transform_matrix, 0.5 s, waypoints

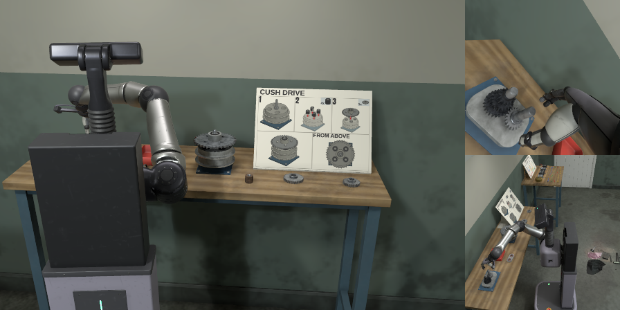R 511 157 928, 0 0 -100, 99 -15 0, 65, tips 13 1 105, 20 79 106, 6 78 105, -9 34 52. Base. Camera -1062 -284 1515, 92 -4 -39, -4 -100 1
matrix: 0.150 0.989 0.004 0.511 0.989 -0.150 0.003 0.157 0.004 0.003 -1.000 0.928; gripper: 0.065; thumb: 0.013 0.001 0.105; index: 0.020 0.079 0.106; middle: 0.006 0.078 0.105; ring: -0.009 0.034 0.052
base: 0.000 0.000 0.000

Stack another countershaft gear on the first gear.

matrix: 0.371 0.929 0.001 0.465 0.929 -0.371 -0.001 -0.033 -0.001 0.002 -1.000 0.993; gripper: 0.068; thumb: 0.013 -0.001 0.105; ring: -0.009 0.034 0.054
base: 0.000 0.000 0.001
